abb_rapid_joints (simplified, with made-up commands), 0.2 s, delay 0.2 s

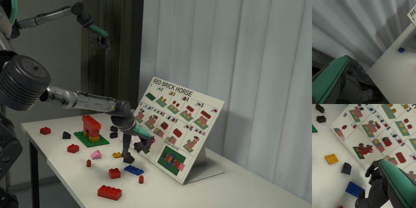R joints 18 58 -44 97 49 -35 11, 460 -277 53, 0 0 -100, 92 38 0, 22, tips 17 21 106, 17 73 107, 6 44 74, -10 40 66, -21 39 59. L joints 47 58 -33 101 59 -74 18, 545 298 325, -1 0 -100, -98 18 1, 29, tips 15 -17 124, 15 -77 125, 6 -44 74, -10 -40 66, -21 -39 59. Torso joints 341. Camera -11 -1219 537, 48 83 -27, 87 -49 6
T_ROB_R: MoveAbsJ [18.5,58.4,-44.3,96.5,48.7,-35.0,10.6], v10, fine, tool0;
T_ROB_R: g_MoveTo 22.0;
T_ROB_R: Set_thumb [17.0,21.1,106.2];
T_ROB_R: Set_index [16.9,72.5,107.1];
T_ROB_R: Set_middle [5.9,43.8,73.8];
T_ROB_R: Set_ring [-10.1,40.5,65.8];
T_ROB_R: Set_little [-21.5,38.9,59.5];
T_ROB_L: MoveAbsJ [47.1,57.5,-33.3,101.4,59.0,-74.4,18.1], v10, fine, tool0;
T_ROB_L: g_MoveTo 28.6;
T_ROB_L: Set_thumb [14.6,-16.7,123.9];
T_ROB_L: Set_index [14.8,-76.9,125.2];
T_ROB_L: Set_middle [5.9,-43.6,73.7];
T_ROB_L: Set_ring [-10.0,-40.0,65.9];
T_ROB_L: Set_little [-21.0,-39.3,59.5];
Set_torso [341.5];

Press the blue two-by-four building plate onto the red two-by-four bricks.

T_ROB_R: MoveAbsJ [18.4,57.0,-45.9,91.6,51.4,-30.9,5.3], v100, fine, tool0;
T_ROB_R: g_MoveTo 23.1;
T_ROB_R: Set_thumb [17.3,20.5,106.3];
T_ROB_R: Set_index [16.7,73.7,107.2];
T_ROB_R: Set_middle [5.7,43.8,74.1];
T_ROB_R: Set_ring [-10.1,41.1,65.7];
T_ROB_R: Set_little [-20.8,39.1,58.8];
T_ROB_L: g_MoveTo 28.2;
T_ROB_L: Set_thumb [14.7,-16.3,123.9];
T_ROB_L: Set_index [14.7,-76.7,125.2];
T_ROB_L: Set_middle [5.8,-43.7,73.9];
T_ROB_L: Set_ring [-10.1,-39.9,65.8];
T_ROB_L: Set_little [-21.5,-39.4,59.0];
